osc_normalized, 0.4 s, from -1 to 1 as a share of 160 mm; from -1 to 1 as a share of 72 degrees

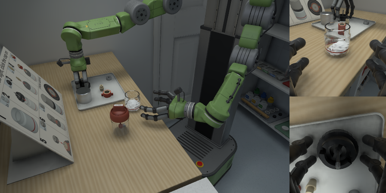R 588 -331 20, 0 -1 -100, -45 -89 1, 76, tips 19 -46 146, 18 46 146, -18 46 147, -18 -46 147. L 483 36 51, 34 -93 -14, -94 -34 0, 100, tips 18 58 147, 18 -58 146, -18 -58 147, -18 58 147. Base. Camera 962 533 571, -55 -61 -58, -74 68 -1

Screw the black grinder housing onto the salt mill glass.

[-0.005, 0.000, -0.001, 0.000, 0.000, 0.000, 0.08, 0.000, 0.068, 0.000, 0.000, -0.065, 0.000, 0.000, -0.063, 0.000, 0.000, 0.070, 0.001, 0.031, -0.081, -0.045, 0.000, 0.000, 0.000, -0.37, 0.001, -0.048, -0.004, 0.000, 0.041, -0.001, 0.000, 0.027, 0.000, 0.000, -0.033, 0.000, 0.000, 0.000, 0.000]
